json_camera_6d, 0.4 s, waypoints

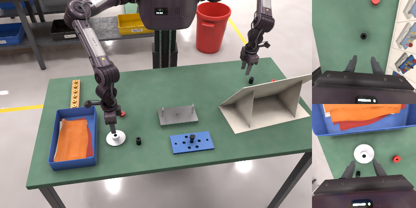R -192 98 1182, 2 70 71, -13 -71 70, 54. L 489 -186 1434, 1 70 72, 18 70 -69, 42. Base. Camera 1872, -1 -70 -72
{"right": {"position": [-0.192, 0.098, 1.182], "rotation": [-0.991, 0.107, -0.080, -0.133, -0.705, 0.696], "gripper": 0.054}, "left": {"position": [0.489, -0.186, 1.434], "rotation": [0.983, -0.138, 0.118, 0.181, 0.705, -0.686], "gripper": 0.042}, "base": [0.000, 0.000, 0.000]}

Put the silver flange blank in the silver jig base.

{"right": {"position": [-0.193, 0.115, 1.199], "rotation": [-0.990, 0.112, -0.086, -0.140, -0.708, 0.693], "gripper": 0.054}, "left": {"position": [0.547, -0.192, 1.455], "rotation": [0.973, -0.176, 0.147, 0.229, 0.696, -0.681], "gripper": 0.042}, "base": [0.000, 0.000, 0.000]}
